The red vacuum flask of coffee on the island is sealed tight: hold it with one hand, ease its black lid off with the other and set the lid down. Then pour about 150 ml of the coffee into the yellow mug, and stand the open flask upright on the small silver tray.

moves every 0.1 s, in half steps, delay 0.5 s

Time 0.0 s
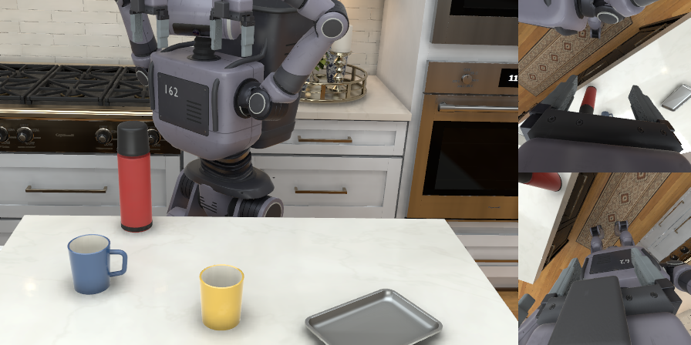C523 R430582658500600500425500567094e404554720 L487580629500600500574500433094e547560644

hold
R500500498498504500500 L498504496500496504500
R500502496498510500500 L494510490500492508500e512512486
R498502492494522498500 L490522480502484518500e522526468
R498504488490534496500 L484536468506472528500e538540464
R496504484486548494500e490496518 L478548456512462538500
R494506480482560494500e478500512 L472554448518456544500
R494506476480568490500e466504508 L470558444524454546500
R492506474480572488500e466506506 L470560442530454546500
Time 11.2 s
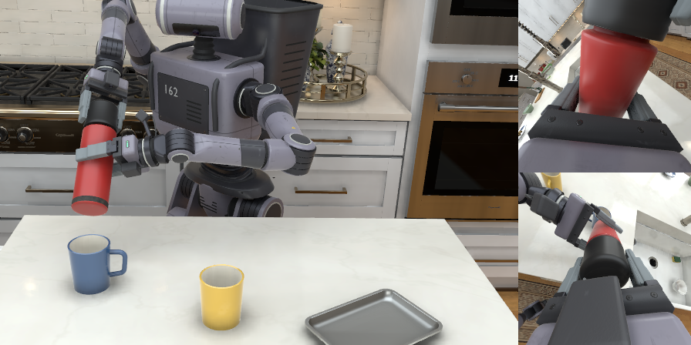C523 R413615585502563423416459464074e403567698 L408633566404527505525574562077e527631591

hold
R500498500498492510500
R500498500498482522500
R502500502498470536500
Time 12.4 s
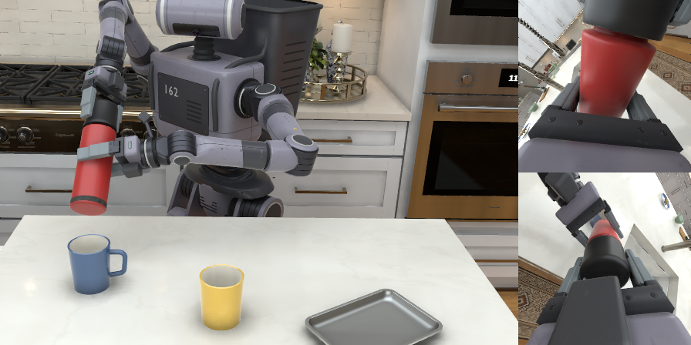C523 R412615585501564423460430441074e399569698 L408633566403525504522575563076e528632591

R504502502498432580500
R504502502498432578500
R504502502498434578500
R504502502498432580500
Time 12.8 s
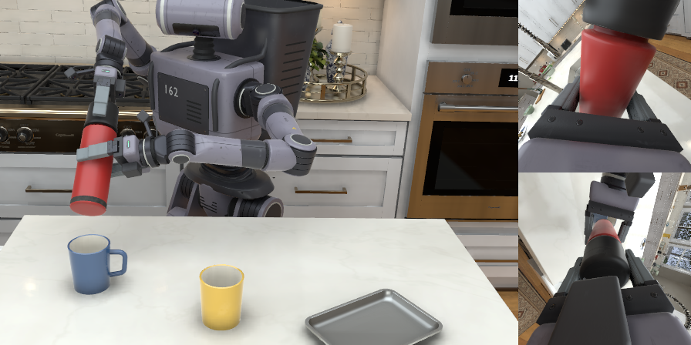C523 R412615585501563423536427441074e394571697 L408634567404527506525575562076e527632591

R502502504498432580500
R502502504496434580500
R500504504496434580500
R500502502498432580500
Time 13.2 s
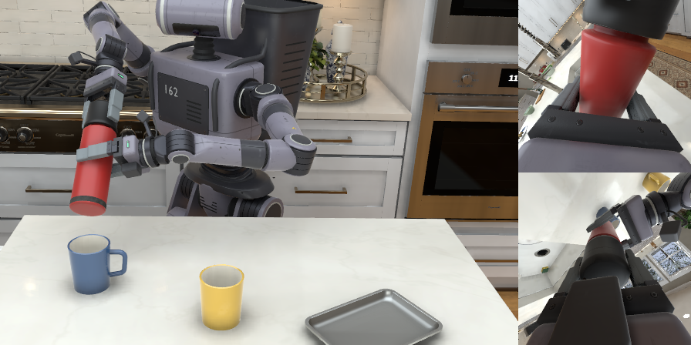C523 R412615585501563423591467474074e390575696 L408634567404527506525575561076e527632591

R500502502498434580500
R500502502496434580500
R500502502496432580500
R498500502496432580500
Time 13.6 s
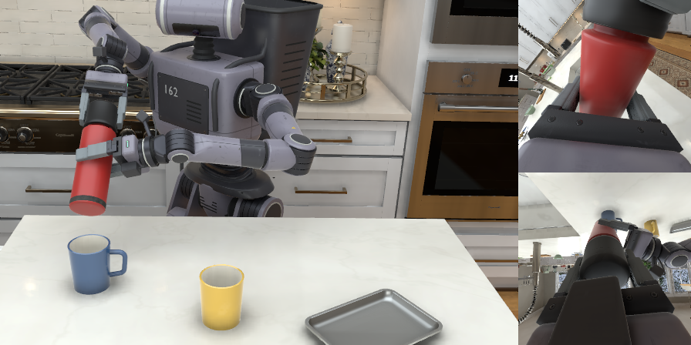C523 R413615585501563423594525522074e387577695 L408634567404528505525576560076e527631591

R498500502496434580500
R498500502496434580500e496502502
R498500502496432580500
R500498500496432580500
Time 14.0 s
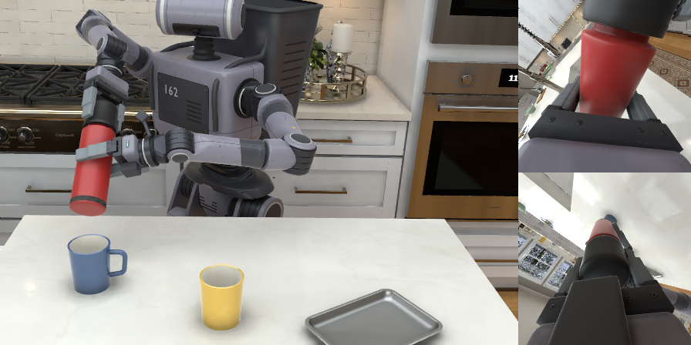C523 R413615585502564423544569558074e385580694 L408634566404528504525575561076e527631591

R500498500494432580500
R500498500494432580500
R502498500494432580500
R502498500496432580500
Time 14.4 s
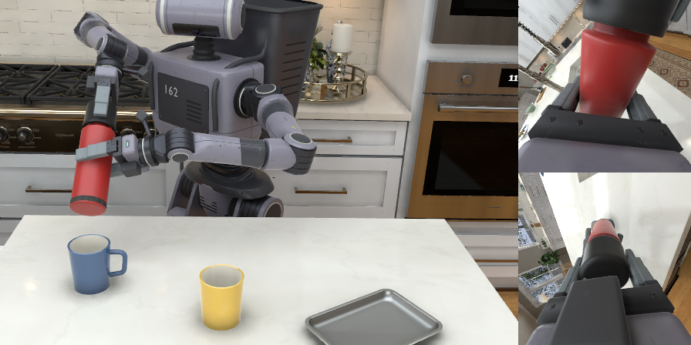C523 R413615586502564423468573560074e383581694 L408633566404528504524575562076e527631591

R502498500496434576520
R502498500496446562500
R504498500496460546500
R504498500496476524500
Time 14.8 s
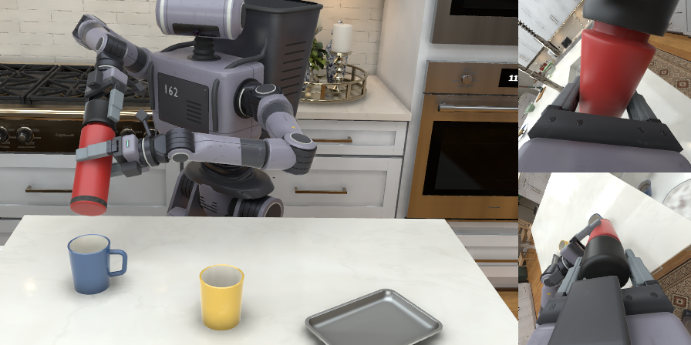C523 R412615586501564423411535528074e382583694 L408633566404528504524575562076e527631591

hold
hold
R502498502500500500500
hold
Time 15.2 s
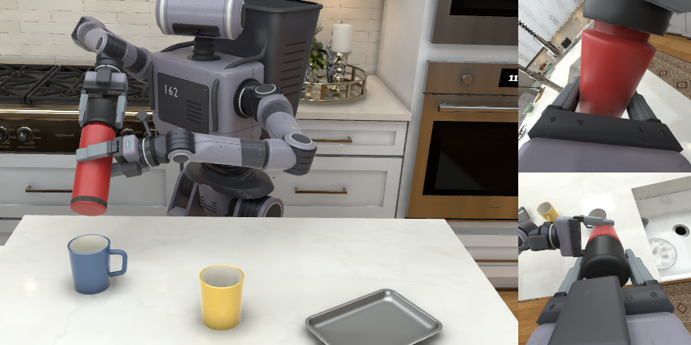C523 R412615586501564423401489490083e382584694 L408633566404527505524574562076e527631591

hold
hold
R500500500498504498500 L502500504504498502500
R500498500496508496500 L502504510510498502500
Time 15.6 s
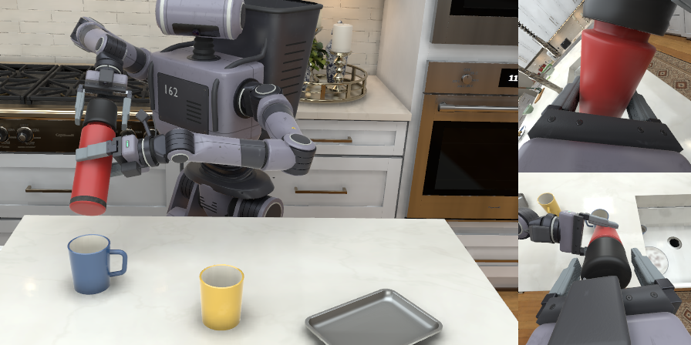C523 R413615586502563423402486486094e381584694 L408633566404527506525574562076e527631591

R500498500494512494500 L504512518520496504500
R498498500492512494500e508484506 L502518524528494504500
R498498498492512494500 L502520530532492504500
R498496498492514494500 L502518534534492506500
